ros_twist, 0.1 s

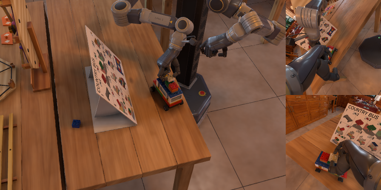R 478 191 145, 20 35 -91, 87 -49 0, 16, tips 16 25 107, 17 66 109, 7 45 63, -10 43 56, -22 42 51. L 300 302 203, 0 0 -100, -38 93 0, 27, tips 16 -18 106, 16 -76 108, 7 -43 74, -10 -40 66, -21 -39 59. Base. Camera 1304 590 1129, -53 -35 -77, -55 84 0

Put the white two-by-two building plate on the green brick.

right_twist: {linear: {x: 0.001, y: -0.003, z: -0.009}, angular: {x: 0.04, y: -0.07, z: -0.13}}
right_gripper: {position: 0.001}
right_thumb: {thumb_x: 0.000, thumb_y: 0.000, thumb_z: 0.000}
right_index: {index_x: 0.000, index_y: 0.000, index_z: 0.000}
right_middle: {middle_x: 0.000, middle_y: 0.000, middle_z: 0.000}
right_ring: {ring_x: 0.000, ring_y: 0.000, ring_z: 0.000}
right_little: {little_x: 0.000, little_y: 0.000, little_z: 0.000}
left_twist: {linear: {x: 0.000, y: 0.000, z: 0.000}, angular: {x: 0.00, y: 0.00, z: 0.00}}
left_gripper: {position: 0.028}
left_thumb: {thumb_x: 0.000, thumb_y: 0.000, thumb_z: 0.000}
left_index: {index_x: 0.000, index_y: 0.000, index_z: 0.000}
left_middle: {middle_x: 0.000, middle_y: 0.000, middle_z: 0.000}
left_ring: {ring_x: 0.000, ring_y: 0.000, ring_z: 0.000}
left_little: {little_x: 0.000, little_y: 0.000, little_z: 0.000}
cmd_vel: {linear: {x: 0.000, y: 0.000}, angular: {z: 0.00}}
